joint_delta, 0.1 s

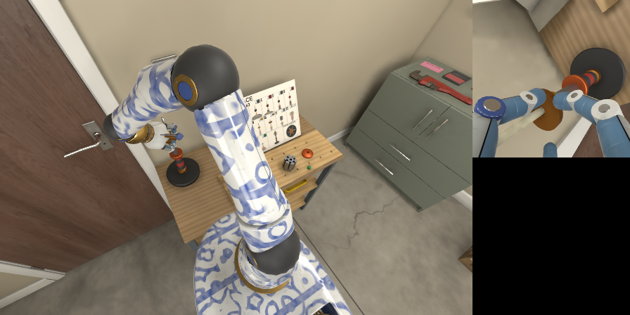R joints -2 31 30 107 -63 58 -43, 554 85 288, 37 -44 -81, -27 79 -55, 50, tips 0 -15 147, 8 7 145, -64 35 148. Torso joints 593. Base. Head -29 54. Camera 5 116 867, 51 -28 -81, -48 -88 0

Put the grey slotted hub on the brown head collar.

R500449510540547523531501t500500500i501499501m500501499 B500500500 E500500
